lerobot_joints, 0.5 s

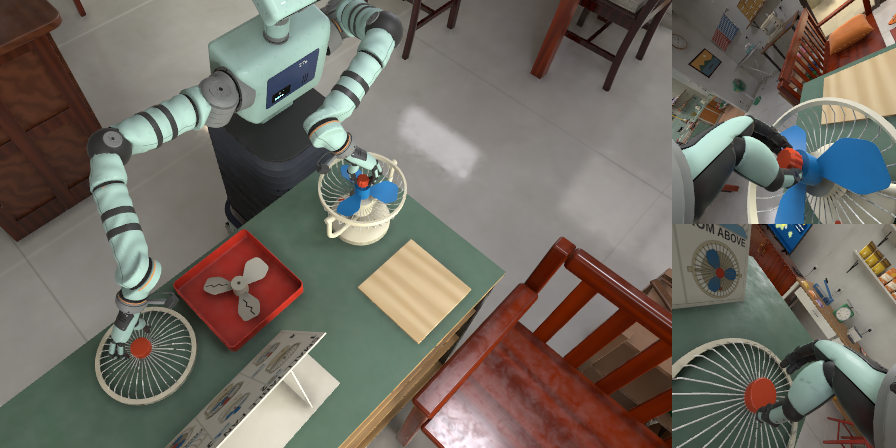R joints 82 110 -94 77 -122 66 -123, 413 -737 98, 0 0 -100, 22 -98 0, 58, tips 12 4 105, 18 74 106, 3 75 106. L joints 137 13 -100 76 138 -115 166, 492 -93 185, 0 0 -100, -71 -70 0, 24, tips 12 -21 104, 18 -57 106, 3 -58 104. Torso joints 175. Base. Camera 1000 -688 1230, -38 37 -85, 69 72 1
{"right_j1.pos": 82.0, "right_j2.pos": 110.3, "right_j3.pos": -94.1, "right_j4.pos": 77.5, "right_j5.pos": -122.3, "right_j6.pos": 66.0, "right_j7.pos": -122.8, "right_grip.pos": 72, "right_thumb_x.pos": 12.4, "right_thumb_y.pos": 4.0, "right_thumb_z.pos": 104.7, "right_index_x.pos": 17.6, "right_index_y.pos": 74.3, "right_index_z.pos": 105.6, "right_middle_x.pos": 3.0, "right_middle_y.pos": 74.7, "right_middle_z.pos": 105.6, "left_j1.pos": 137.1, "left_j2.pos": 13.2, "left_j3.pos": -99.7, "left_j4.pos": 75.6, "left_j5.pos": 138.1, "left_j6.pos": -115.1, "left_j7.pos": 165.7, "left_grip.pos": 29, "left_thumb_x.pos": 12.3, "left_thumb_y.pos": -21.3, "left_thumb_z.pos": 104.3, "left_index_x.pos": 17.7, "left_index_y.pos": -57.3, "left_index_z.pos": 105.6, "left_middle_x.pos": 3.4, "left_middle_y.pos": -58.0, "left_middle_z.pos": 104.5, "t1.pos": 175.4, "forward.pos": 0.0, "left.pos": 0.0, "turn_left.pos": 0.0}

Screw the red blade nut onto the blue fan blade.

{"right_j1.pos": 82.0, "right_j2.pos": 110.3, "right_j3.pos": -94.1, "right_j4.pos": 77.4, "right_j5.pos": -122.3, "right_j6.pos": 66.0, "right_j7.pos": -122.8, "right_grip.pos": 72, "right_thumb_x.pos": 12.5, "right_thumb_y.pos": 3.7, "right_thumb_z.pos": 104.7, "right_index_x.pos": 18.0, "right_index_y.pos": 74.3, "right_index_z.pos": 105.5, "right_middle_x.pos": 3.1, "right_middle_y.pos": 74.9, "right_middle_z.pos": 105.6, "left_j1.pos": 136.5, "left_j2.pos": 13.1, "left_j3.pos": -99.7, "left_j4.pos": 76.0, "left_j5.pos": 137.1, "left_j6.pos": -114.5, "left_j7.pos": 165.3, "left_grip.pos": 11, "left_thumb_x.pos": 13.0, "left_thumb_y.pos": -33.2, "left_thumb_z.pos": 101.3, "left_index_x.pos": 17.1, "left_index_y.pos": -48.6, "left_index_z.pos": 103.5, "left_middle_x.pos": 3.8, "left_middle_y.pos": -55.1, "left_middle_z.pos": 103.6, "t1.pos": 175.4, "forward.pos": 0.0, "left.pos": -0.2, "turn_left.pos": 0.0}
